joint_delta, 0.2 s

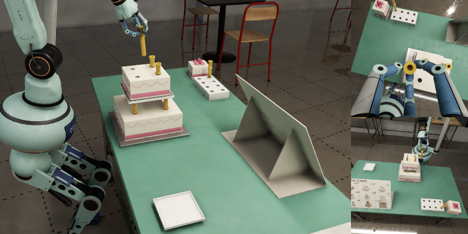R joints -1 -28 121 21 51 79, 344 77 385, 43 29 -86, 11 -96 -27, 13, tips 0 -15 146, 15 8 146, -9 6 143. Torso joints 153. Base. Camera 510 -1309 779, -1 87 -50, 100 2 1

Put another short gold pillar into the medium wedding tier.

R611466527541544419487t500509496i489490494m504496498 B500500500
